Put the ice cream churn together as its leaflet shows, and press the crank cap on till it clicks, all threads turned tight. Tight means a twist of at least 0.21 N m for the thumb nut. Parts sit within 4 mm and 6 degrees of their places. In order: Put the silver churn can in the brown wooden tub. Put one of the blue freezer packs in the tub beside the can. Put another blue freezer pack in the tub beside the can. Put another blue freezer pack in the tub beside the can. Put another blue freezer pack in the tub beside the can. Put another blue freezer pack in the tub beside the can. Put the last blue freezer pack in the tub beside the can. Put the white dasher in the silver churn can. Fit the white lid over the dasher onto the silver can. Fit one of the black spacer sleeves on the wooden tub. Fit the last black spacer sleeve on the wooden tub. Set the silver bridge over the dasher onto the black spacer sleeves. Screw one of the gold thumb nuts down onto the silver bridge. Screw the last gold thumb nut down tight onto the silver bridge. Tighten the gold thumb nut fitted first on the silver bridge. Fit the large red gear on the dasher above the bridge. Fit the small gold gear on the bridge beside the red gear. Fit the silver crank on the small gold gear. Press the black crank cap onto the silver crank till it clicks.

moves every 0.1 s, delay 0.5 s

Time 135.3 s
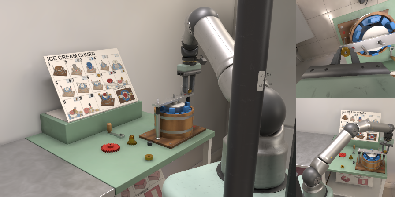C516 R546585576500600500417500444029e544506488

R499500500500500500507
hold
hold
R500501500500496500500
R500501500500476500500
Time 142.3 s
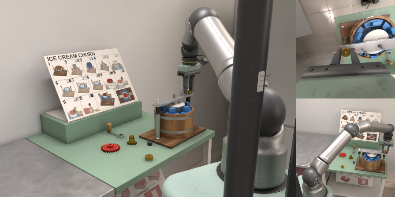C516 R546586576500600500417500444029e543506488

hold
hold
hold
hold
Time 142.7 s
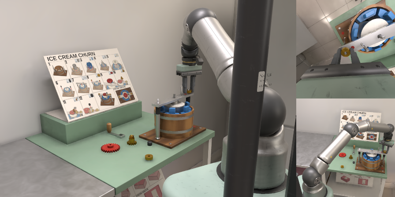C516 R546586576500600500412500453029e543507488

hold
R500498500
R500488500
R500476499
R498465495
R493462489500498500500
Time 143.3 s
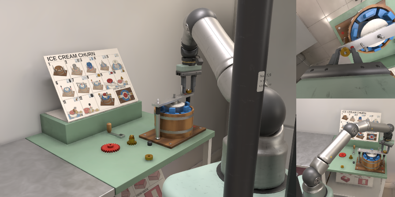C516 R545586576500600500412500452039e543507488

R485471475500493500500
R477485461499489500500
R473496454499485500500
R473504454500482500500
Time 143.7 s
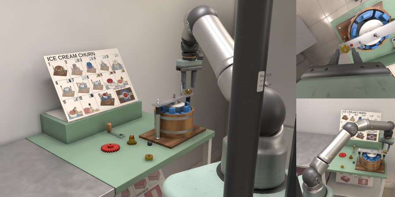C516 R545578576500600500412500452039e543505487

R474509455500479500500
R473512454499478500503
R473515455499477500500
R475518457500476500500
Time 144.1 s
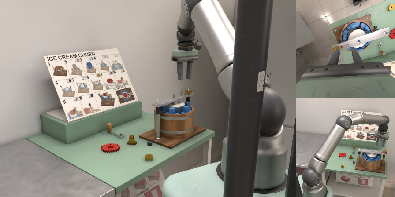C516 R536568560500600500421500439039e539488472

R475520457500475500500e502486480
R475521457500475500503
R476524459500475500500
R476527460499476500500
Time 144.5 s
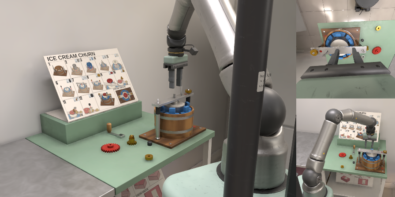C516 R525573540500600500446500416042e537477458

R477530462499477500500
R478532463500478500500
R480536466500480500500
R482540470500482500503
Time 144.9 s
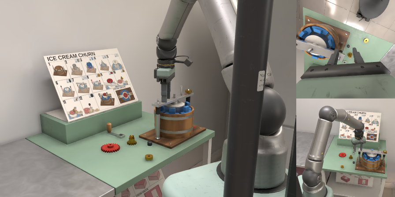C516 R514583520500600501482501402045e537472450

R486543475499486500500
R489544480499489500500
R494538488500494501500
R497527495
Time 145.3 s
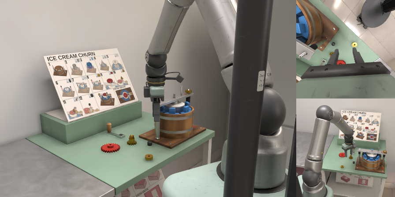C516 R505598504500600500516500401045e533473449

R499513499500500500500
R500504500
hold
hold
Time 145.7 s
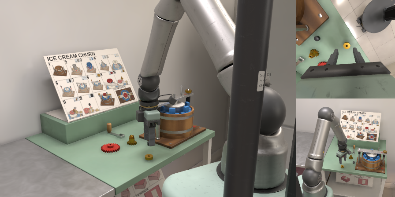C516 R500616495500600500533500405048e525480456

R500509500
R501519499
R501520500
R500515500
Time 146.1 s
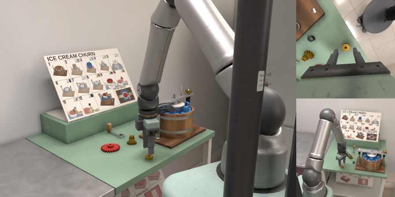C516 R500620495500600500533500406048e523482458

R499508500
R500503500
R500500500
R500500500500500500467
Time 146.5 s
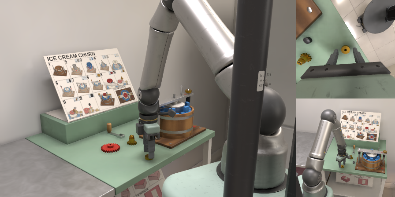C516 R500625495500600500533500405048e522485460

hold
hold
hold
hold
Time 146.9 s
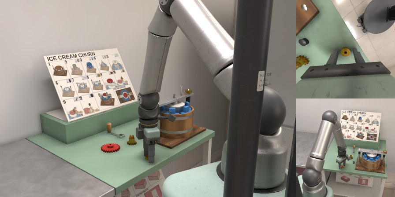C516 R500628495500600500533500405048e520488462

hold
R500488500
R500475500500498500500
R501465502500488500500e520478485
R501461504500478500500
R502463506500470500500
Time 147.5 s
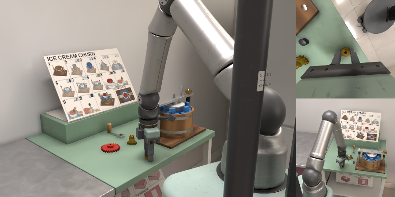C516 R500628495500600500533500405028e520488462

R502469507500464500500
R502474509500462500500
R502477510500463500500
R502479511500463500500
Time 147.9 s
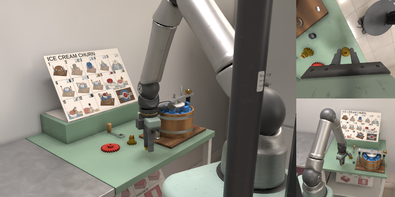C516 R500617495500600500544500410028e525481458

R503480512500462500500
R503481512500462500500
R502482511500463500500
R503483512500463499500
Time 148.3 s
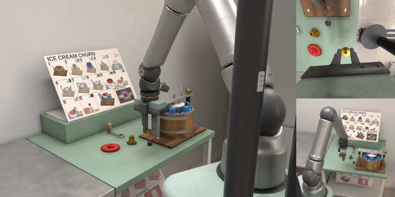C516 R501603499500600500585501447028e536474454

R503483513500462499500
R503484514500462500500
R504484515500462500500e516502508
R504485515500462500500
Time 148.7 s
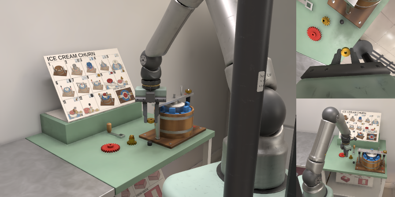C516 R502594504499600500600501502028e544472454

R504485516500463500500
R504485517500463500500
R504485519500462500500
R505486521500462500500
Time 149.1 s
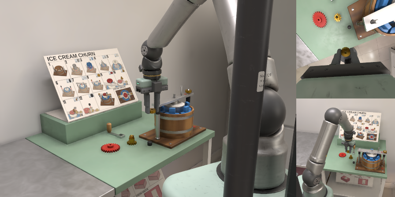C516 R504586510500600500578500563028e551472457

R505486523500463500500
R507487527500463500500
R507490530500466500500
R506500525500478500500
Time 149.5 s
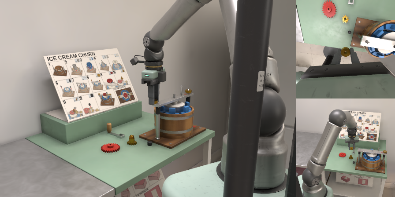C516 R505580517500600500538500593028e556473459

R504509518500491500500
R502507509501497500500
R501502503
hold
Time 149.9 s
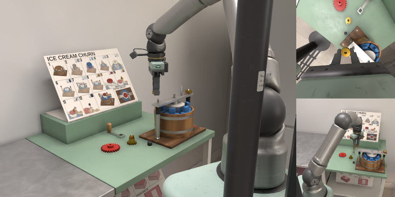C516 R508574528500600500481500598028e561477465

hold
R500507500
R500514499
R500513500
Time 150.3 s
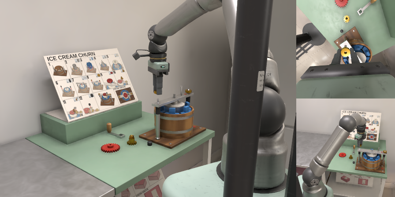C516 R509576535500600500467500594028e562482471

R500509500
R500509499
R500510500
R500509500
